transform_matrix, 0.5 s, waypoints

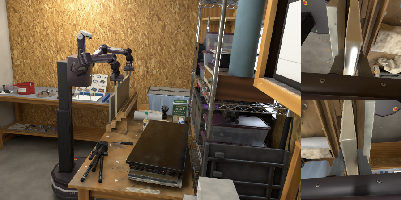R 403 -162 385, 6 33 -94, -99 14 -1, 22. L 473 334 385, -4 -34 -94, 99 -14 1, 22. Base. Camera 575 -2249 861, 6 96 -27, 100 -4 6
right matrix: -0.132 -0.990 0.056 0.403 -0.933 0.143 0.330 -0.162 -0.334 -0.008 -0.942 0.385; gripper: 0.022
left matrix: 0.136 0.990 -0.043 0.473 0.928 -0.142 -0.343 0.334 -0.346 0.006 -0.938 0.385; gripper: 0.022
base: 0.000 0.000 0.000

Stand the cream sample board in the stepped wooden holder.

right matrix: -0.131 -0.990 0.055 0.399 -0.931 0.142 0.336 -0.163 -0.340 -0.008 -0.940 0.380; gripper: 0.000
left matrix: 0.135 0.990 -0.045 0.470 0.928 -0.142 -0.345 0.333 -0.348 0.005 -0.937 0.380; gripper: 0.000
